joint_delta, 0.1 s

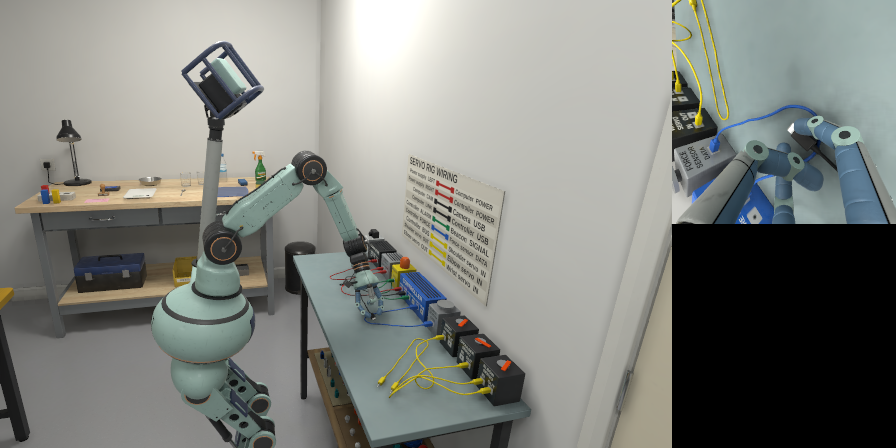R joints -5 37 110 -67 42 -25, 477 -109 32, 13 -60 -79, 8 80 -59, 31, tips 0 29 102, 19 10 146, -18 10 147. Torso joints 266. Base. Camera -6 -1339 795, 25 92 -32, 97 -25 3

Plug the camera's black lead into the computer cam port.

R501514501477490529501t500500500i500500500m500500500 B500500500
